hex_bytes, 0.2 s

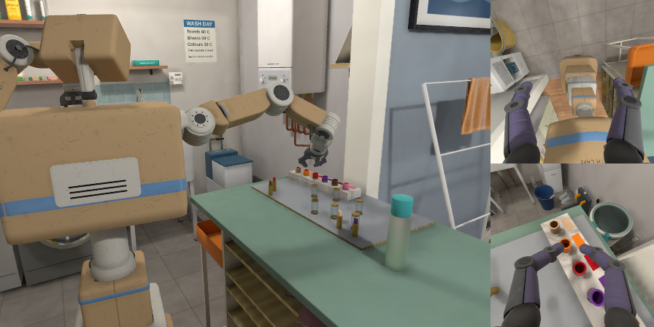R 267 406 1383, -2 65 76, 100 0 2, 24, tips 0 -21 145, 0 19 145. L -610 216 1229, 0 100 0, 93 0 36, 126, tips 0 75 146, 0 -74 147. Base. Camera 501, -1 27 96, 100 2 0

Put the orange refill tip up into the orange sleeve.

6E49246B271E7E88C1D4A80080480A8007F8806800800800800800800000800800800800800800800800800
